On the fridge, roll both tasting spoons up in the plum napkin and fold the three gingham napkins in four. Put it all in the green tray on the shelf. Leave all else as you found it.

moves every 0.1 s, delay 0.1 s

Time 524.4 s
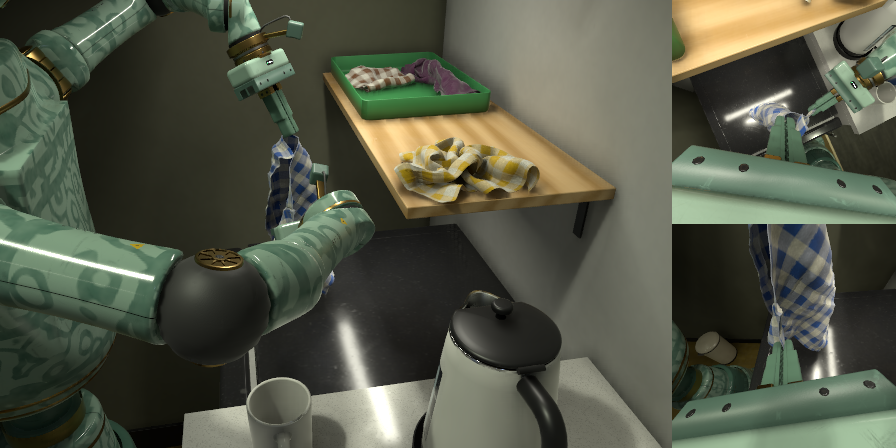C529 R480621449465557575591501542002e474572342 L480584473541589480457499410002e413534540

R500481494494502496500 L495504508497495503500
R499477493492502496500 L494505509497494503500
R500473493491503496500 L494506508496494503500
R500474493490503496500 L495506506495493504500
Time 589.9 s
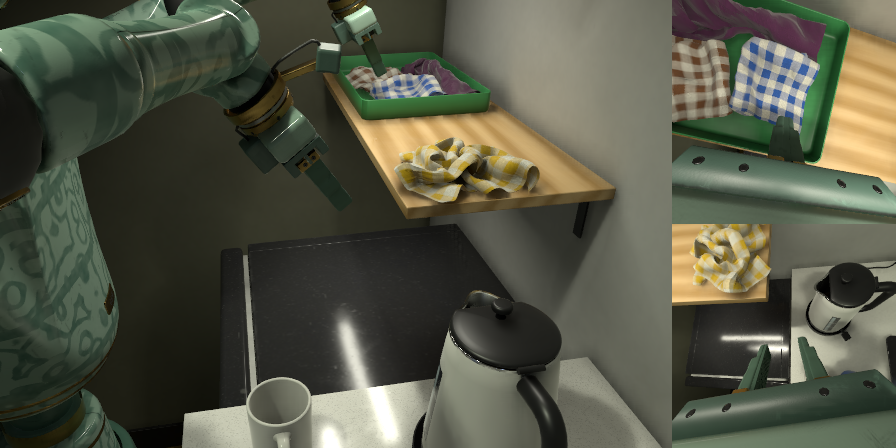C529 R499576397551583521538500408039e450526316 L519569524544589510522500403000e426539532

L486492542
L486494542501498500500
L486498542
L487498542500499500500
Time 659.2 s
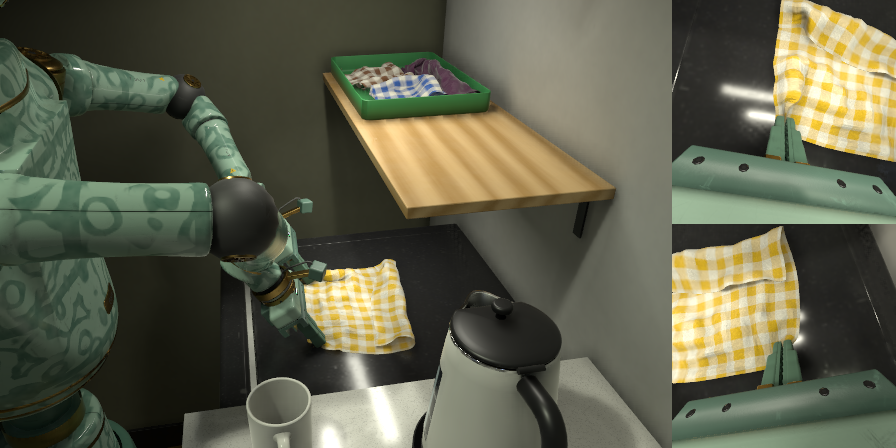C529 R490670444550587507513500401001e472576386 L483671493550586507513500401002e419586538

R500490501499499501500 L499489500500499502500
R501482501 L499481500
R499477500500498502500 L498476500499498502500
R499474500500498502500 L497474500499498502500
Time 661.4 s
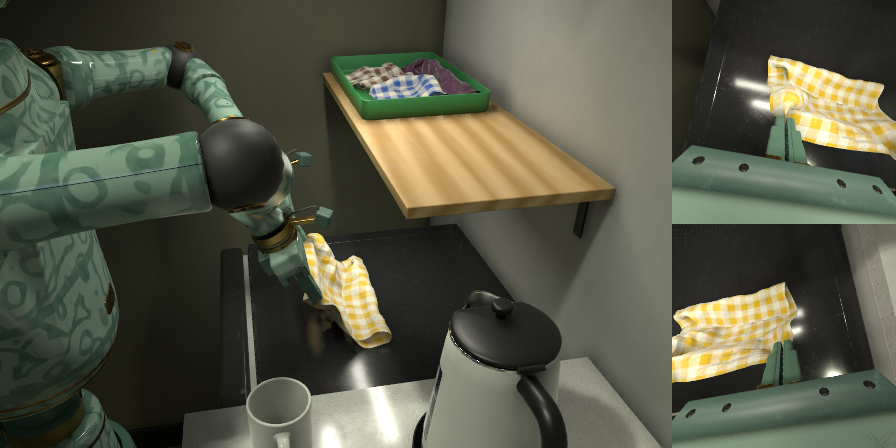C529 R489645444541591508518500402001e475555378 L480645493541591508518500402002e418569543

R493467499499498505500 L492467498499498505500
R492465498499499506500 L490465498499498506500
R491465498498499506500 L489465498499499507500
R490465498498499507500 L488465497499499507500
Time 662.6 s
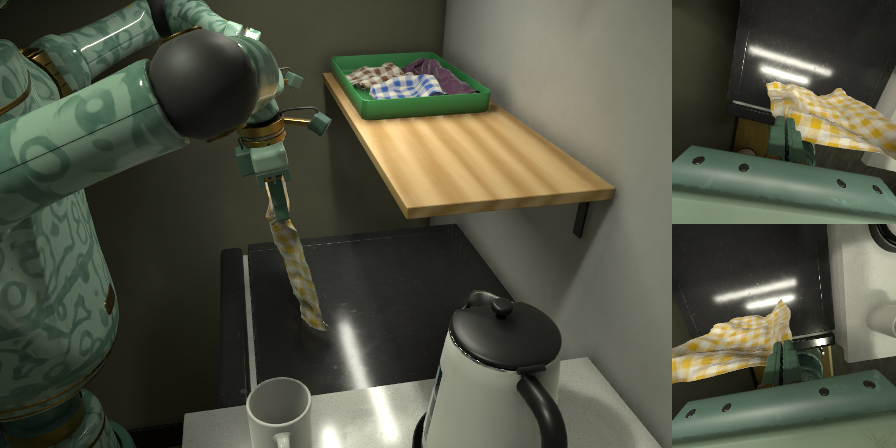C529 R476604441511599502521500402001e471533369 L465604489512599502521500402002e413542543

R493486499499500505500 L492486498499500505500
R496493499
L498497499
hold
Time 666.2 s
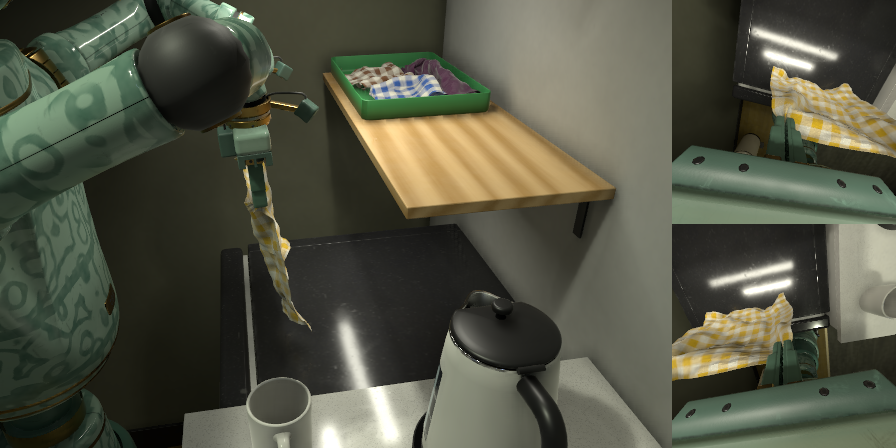C529 R466600438504600502521501402001e470531366 L455602488504600501521500402002e410541545

R488518495499500500500 L487530499500500499500e498511504
R501524499500500498500 L501535501501500498500e504516503
R514522503501500494500 L515529504501500494500e506518501
R525515505502500490500 L525518506502500490500
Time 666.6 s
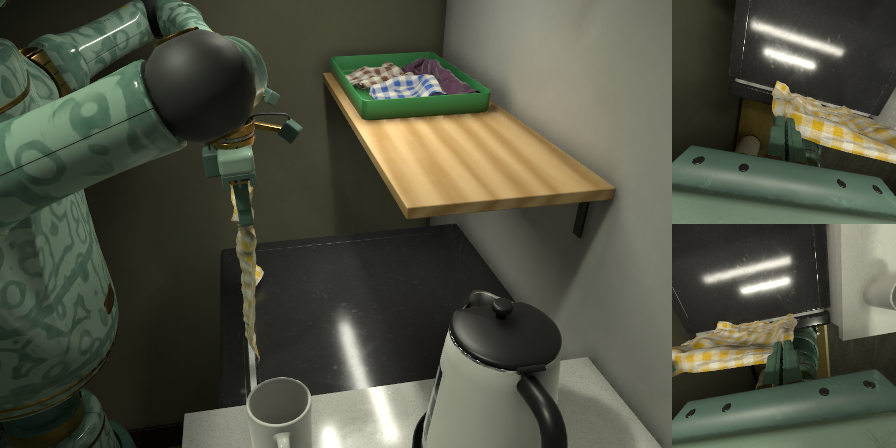C529 R466608438507600502521500402001e472535367 L455615488507600502521500402002e411547546

R535509507503500486500 L535510508503500486500
R541507509504500484500 L541507509504500484500
R543506510504500484500 L544506510504500483500
R543507509503500484500e499500508 L543506510504500484500
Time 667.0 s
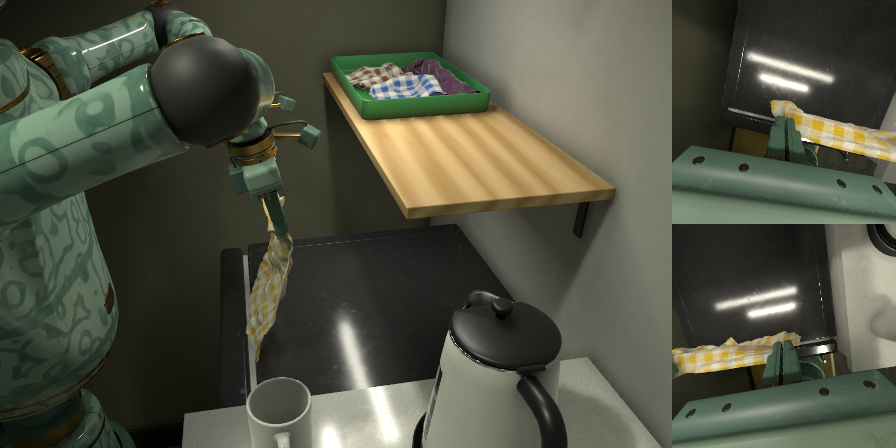C529 R481612441527596506521500402001e472536369 L470619492527596506521500402002e414553545

R539510508503500484500 L539508509503500484500
R536514507504500483500 L535511508503500483500
R532520507504500483500 L532517508504500483500
R529525506504500484500 L530522507504500484500
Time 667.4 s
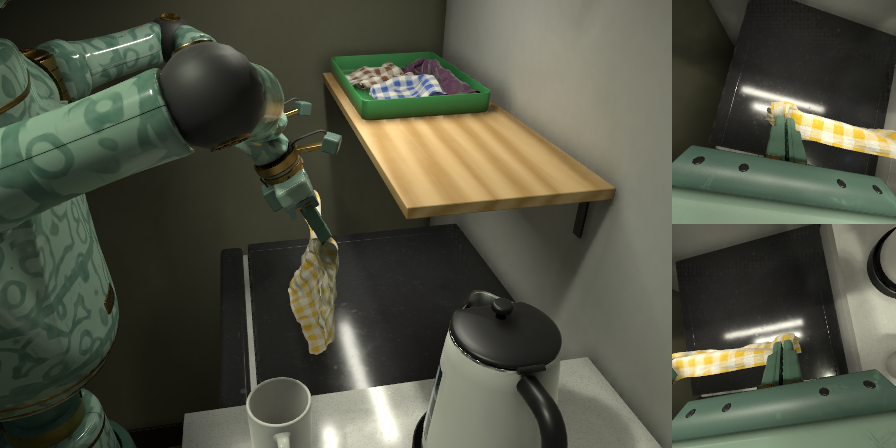C529 R496619444548587510521500402001e472539373 L485625495548587510521500402002e416560545

R527528506503500486500 L527524507503499485500
R525530505503500487500 L525525506503500487500
R523530504502500489500 L523526505503500489500
R521529504502500491500 L522527505502500491500
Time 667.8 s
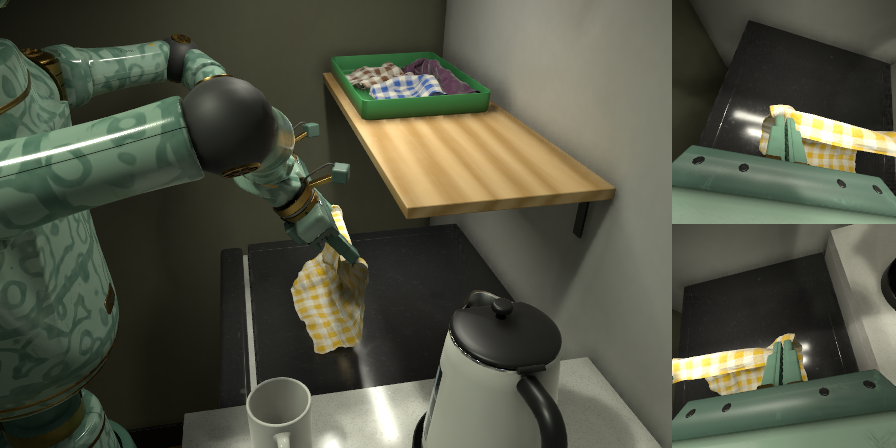C529 R507631447563577514521500402001e474549378 L496636497563577514521500402002e419570542

R519527503501500493500 L519525504501500493500e508516492
R516525503501500495500 L515522504501500494500
R511519502501500496500 L511517503
R507513501 L508511503501499498500
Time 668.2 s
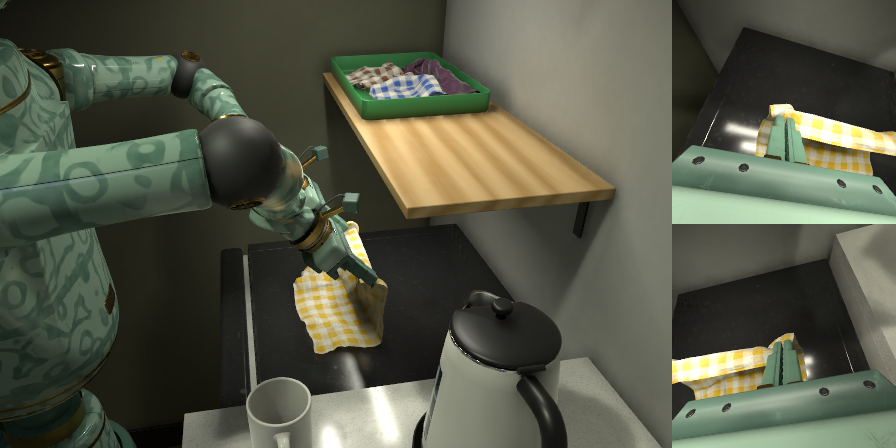C529 R514642448568572515521500402001e474559381 L503645499568572514521500402002e421576539

R503506500 L504505501
R501502499 L501501500500500499500
hold
L499499501
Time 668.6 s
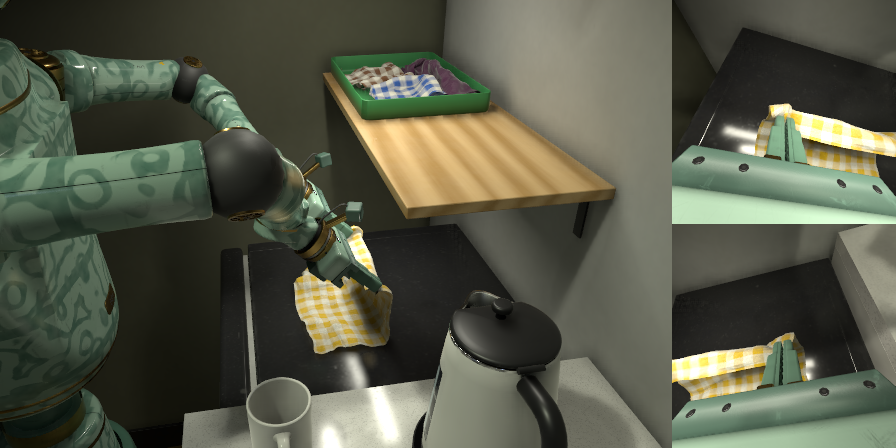C529 R515643448569571515521500402001e474561381 L504647499569571515521500402002e422577539

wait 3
R500499499
hold
hold
R500499500
hold
R502500500500500499500 L503499500
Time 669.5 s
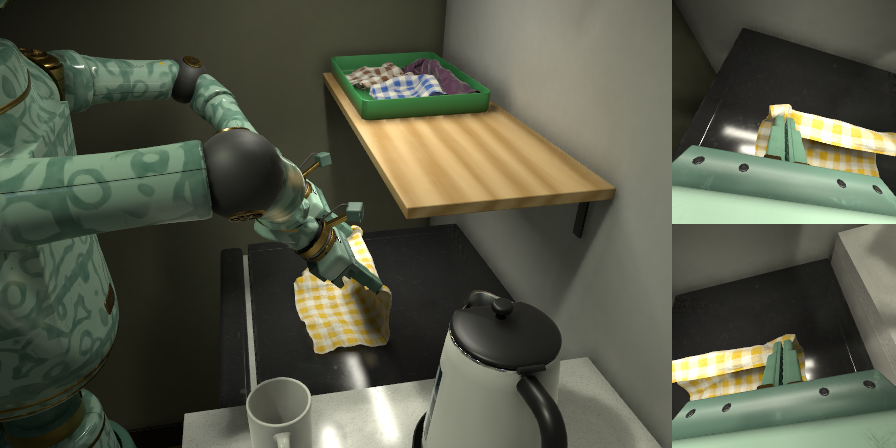C529 R515643448569571515521500402001e474561381 L504647499569571515521500402002e422577539

R507500501500500498500e499501504 L509498502501500498500
R514501502500500497500e499504504 L516498503501500497500
R519502503501500496500e499507504 L522498504501500496500
R520503502501500495500 L527497504501500495500
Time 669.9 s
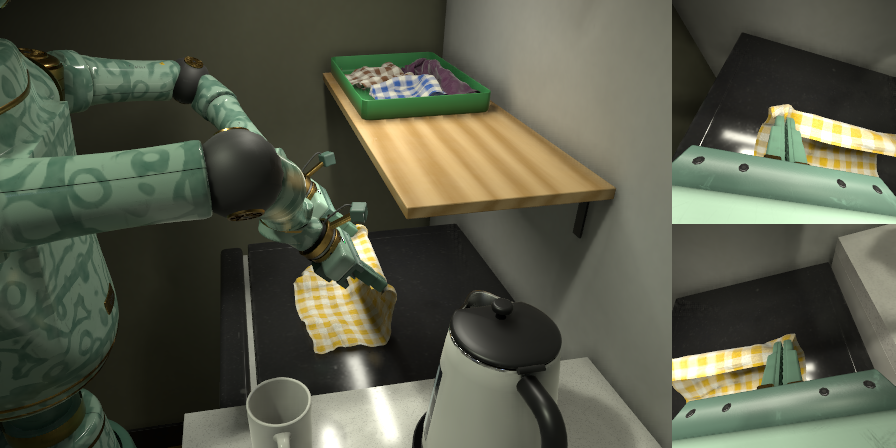C529 R519644449571569515521500402001e474562383 L508647500571569515521500402002e424578537

R520502502501500495500 L528497504501499495500
R519503501501500496500 L527498503501500496500
R518504501501501497500 L527499503
R517504500500502498500 L527500502501501498500
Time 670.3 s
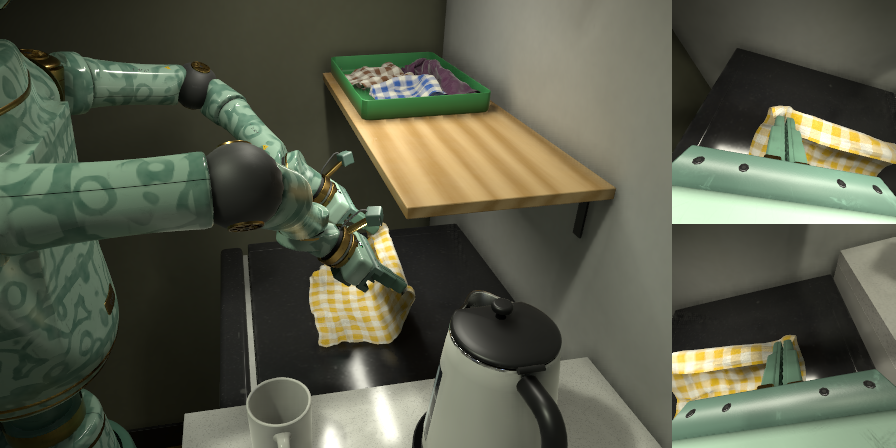C529 R528645450575564516521500402001e474567384 L520646501575564516521500402002e429579532

R516504500500502498500 L526501501500502497500
R514505499500503498500 L525502500500503497500
R512505498500503498500 L523503500500504498500
R509504498500503499500 L518503500501503499500
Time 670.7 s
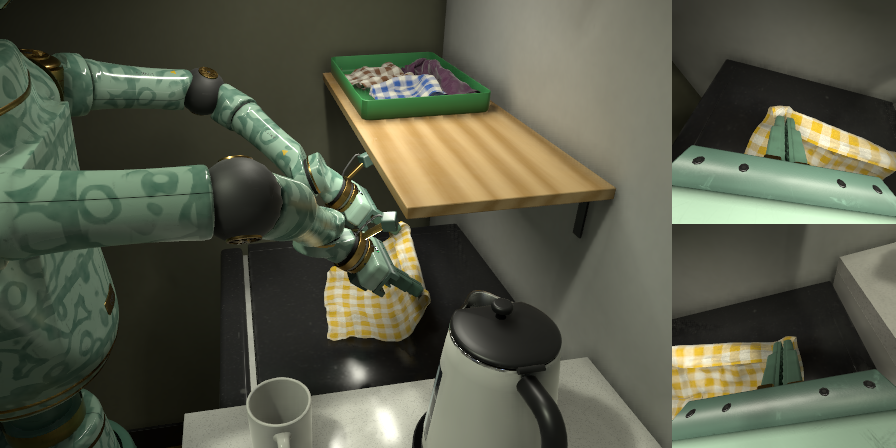C529 R534647450577562513517500402001e472572386 L531647501577562514518500402002e434580526

R506502498 L513502500501502500500
R503501499500502500500 L507501500500501500500
hold
hold
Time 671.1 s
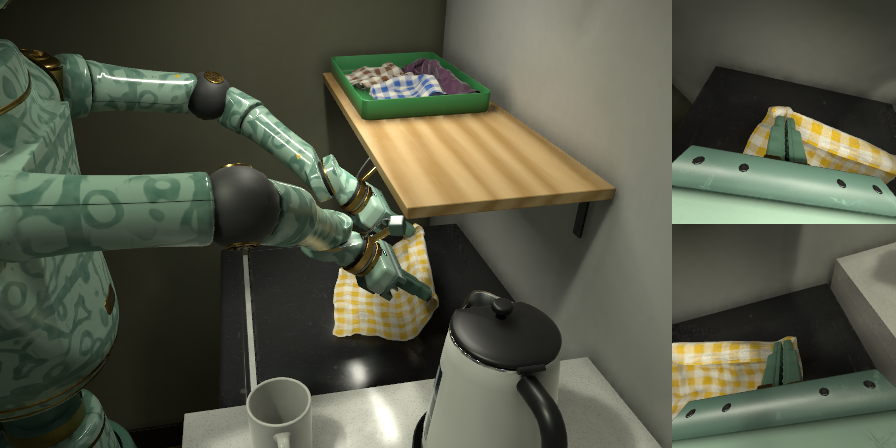C529 R537649449578562511514500401001e472573387 L536648501578562511515500401002e436581523

hold
hold
hold
R493496499 L490496499
R485491498500499501500 L480493498500499501500
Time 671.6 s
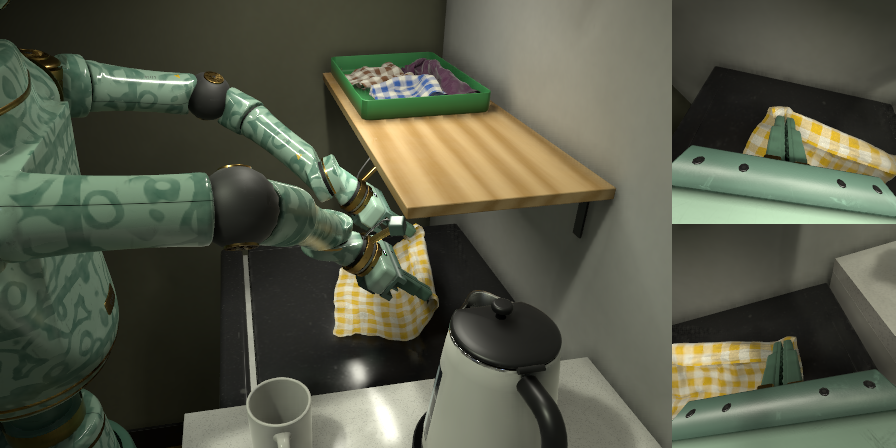C529 R537648449578562511514500401001e472573387 L536648501578562511514500401002e435581524

R477486497500498502500 L469488497500499502500
R472482496499498504500e505474491 L462485496500498504500
R469481496499499505500e503471492 L458482495499498505500
R469479496499499506500e502471492 L459482495499498506500
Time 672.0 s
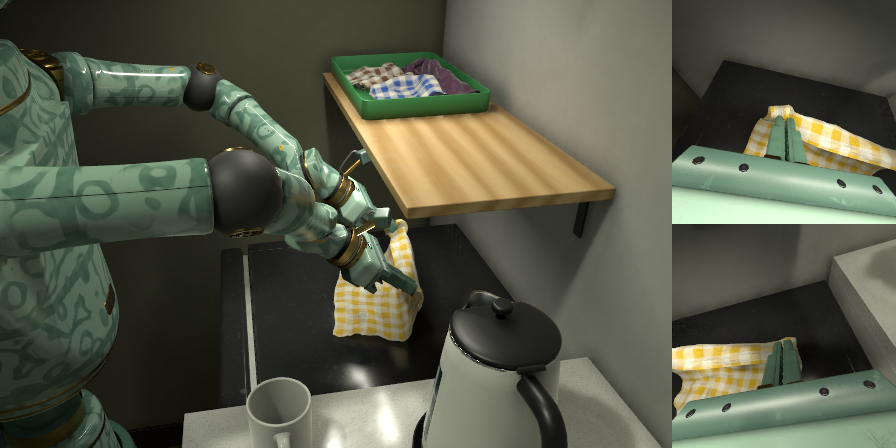C529 R527643448575565513517500401001e474563383 L523643500575564513516500401002e428576533

R468478496499498506500e501471491 L460480495499498506500
R468477496498498507500 L461479495499498507500
R468476496498498508500 L461476495498498508500
R468475497498498510500 L462475495498497510500e488474512
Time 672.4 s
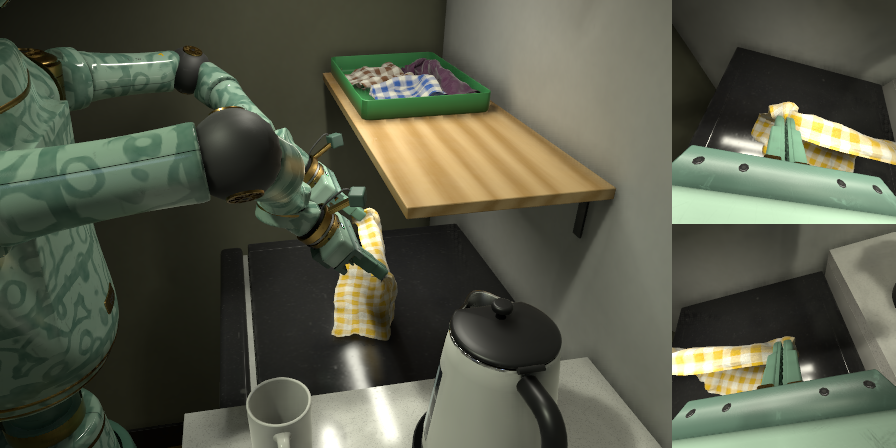C529 R514633446569571513519500402001e474551379 L506635498569571513519500402002e421569541

R469472496497498511500 L463473494498498511500
R469469495497499512500 L464471494498499513500
R470464494497499515500 L466467493497499515500
R470463494496500517500 L467466493497499517500
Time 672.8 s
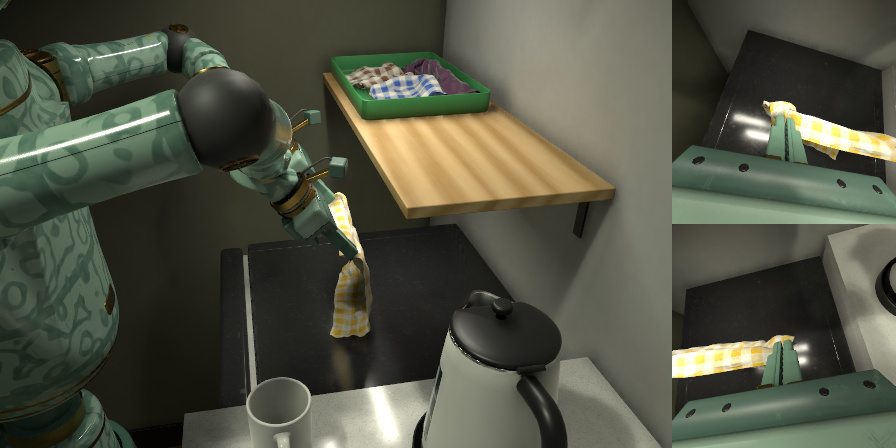C529 R501622445557581512521500402001e473540373 L492623496557581512521500402002e417558544

R470477494496500515500 L467479492497500515500
R469496494497500512500 L467497492498500512500
R470519494498500508500 L467519493498500509500
R471534494499500506500e504514506 L470533493499500507500
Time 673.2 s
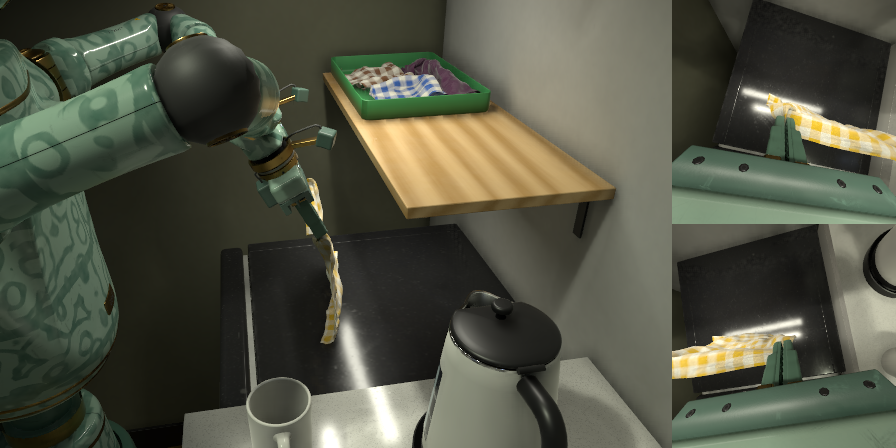C529 R489615442540591508521500402001e472537371 L478617493541591509521500402002e414553545

R476540495 L475539494
R480541496 L480539495500500501500
R484541496500500499500 L484539496500500499500
R487541497500500498500 L487540497500500498500
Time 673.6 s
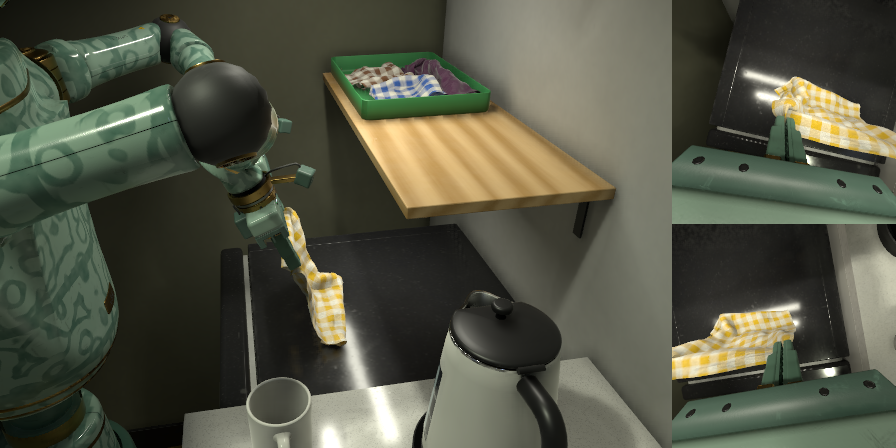C529 R479632440537593508521500402001e474546375 L468633491537593508521500402002e414562546

R489543497500500498500 L489542498500500497500
R490543497501499498500 L490542498500500497500
R491543498501499497500 L492542498501500497500
R493542498501500496500 L493542498501500497500
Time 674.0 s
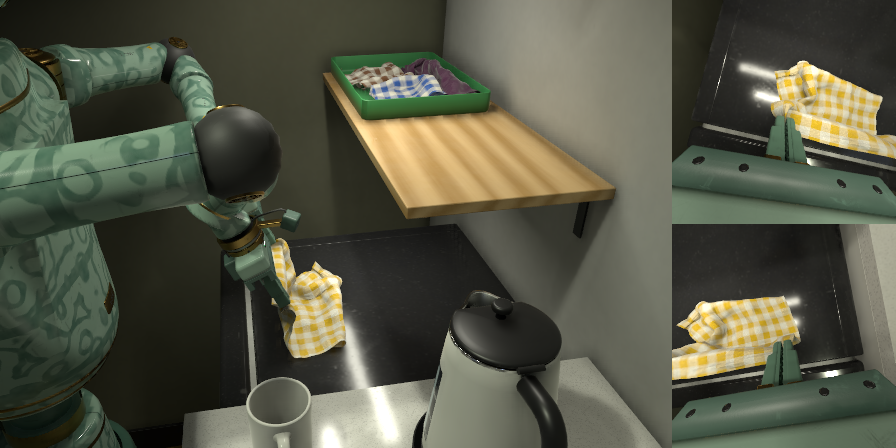C529 R475650439539591509521500402001e475559380 L464651490540591509521500402002e415573545

R495538498501500496500e496527514 L495538499501500496500
R495532499501500496500 L496532499500500496500
R497525499500500497500 L497525499500500497500
R498517499500500498500 L498517500501500498500
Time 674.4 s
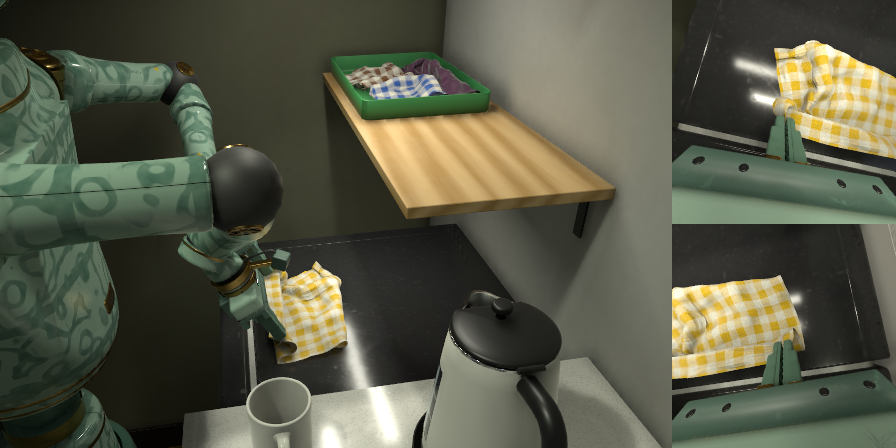C529 R472665439545589510521500402001e473570385 L462666489544589510521500402002e415583543

R499509499 L499509499
hold
hold
hold
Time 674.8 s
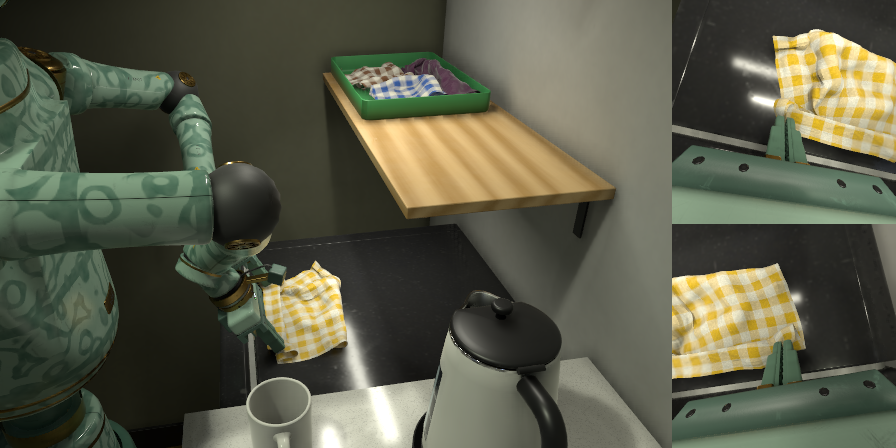C529 R472669439546588510521500402001e473572385 L462670489546588510521500402002e415585542

R501491500500500501500 L500491501499500501500
R502481500500500502500 L501481501499500502500e501484505
R502470501499500503500 L501471501499500503500
R502464501499500504500 L500465501500500504500
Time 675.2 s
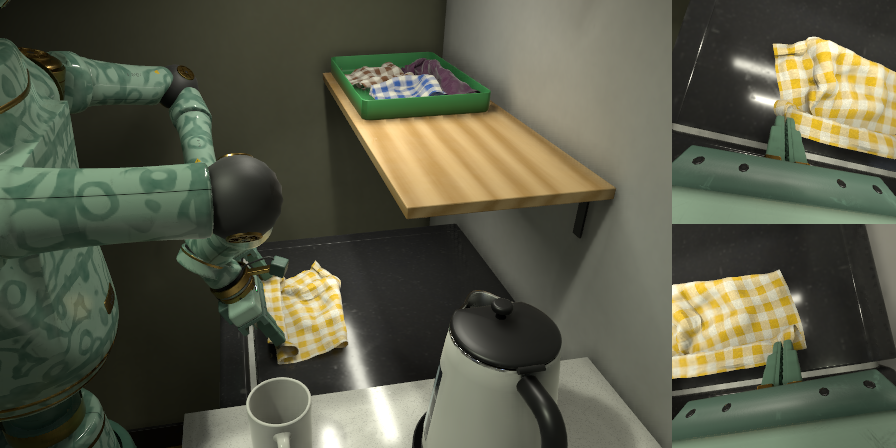C529 R473662439543590510521500402001e474566383 L462663489544590509521500402002e415579544

R501461501499500505500 L500463502499499505500
R500460500498500506500e502468488 L500462501499500506500
R499461500498500506500e500470490 L499463500499500507500
R498460500498500507500e500472486 L497463500499500507500
